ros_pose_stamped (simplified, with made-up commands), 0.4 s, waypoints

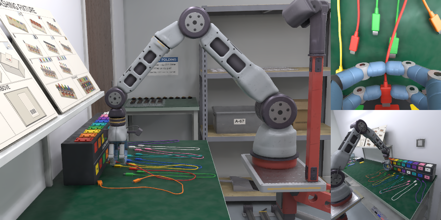R 857 6 40, 0 0 -100, 1 100 0, 0, tips 18 -6 131, 18 6 131, -18 13 130, -18 -14 130. Base. Camera 656 1373 476, 2 -99 -17, -100 -1 -2
pose: {position: {x: 0.8567, y: 0.0064, z: 0.0403}, orientation: {x: 0.007, y: 1.000, z: 0.001, w: 0.002}}
gripper: {position: 0.0000}
thumb: {thumb_x: 0.0183, thumb_y: -0.0060, thumb_z: 0.1306}
index: {index_x: 0.0184, index_y: 0.0063, index_z: 0.1309}
middle: {middle_x: -0.0184, middle_y: 0.0129, middle_z: 0.1300}
ring: {ring_x: -0.0184, ring_y: -0.0139, ring_z: 0.1300}
base: {forward: 0.0000, left: 0.0000, turn_left: 0.000}

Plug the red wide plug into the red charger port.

pose: {position: {x: 0.8799, y: 0.0069, z: 0.0352}, orientation: {x: 0.008, y: 1.000, z: 0.004, w: 0.000}}
thumb: {thumb_x: 0.0184, thumb_y: 0.0116, thumb_z: 0.1161}
index: {index_x: 0.0184, index_y: -0.0215, index_z: 0.1077}
middle: {middle_x: -0.0184, middle_y: -0.0139, middle_z: 0.1107}
ring: {ring_x: -0.0184, ring_y: 0.0132, ring_z: 0.1107}
base: {forward: 0.0000, left: 0.0002, turn_left: 0.000}
